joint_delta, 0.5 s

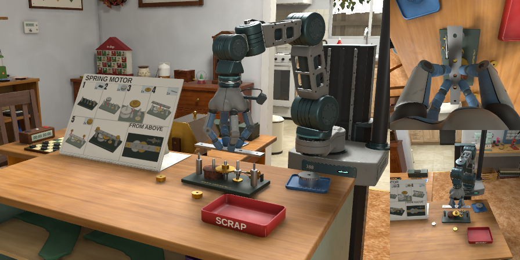R joints -1 25 7 99 0 74 26, 554 -137 112, 0 0 -100, 66 -75 0, 31, tips 0 -25 155, 25 0 156, 0 25 156, -25 0 156. Torso joints 511. Base. Camera 1602 384 423, -84 -50 -23, -51 86 -1

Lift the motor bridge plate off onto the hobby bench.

R499570324779501398431485t500520490i468500481m500469482r531500481 B500500500
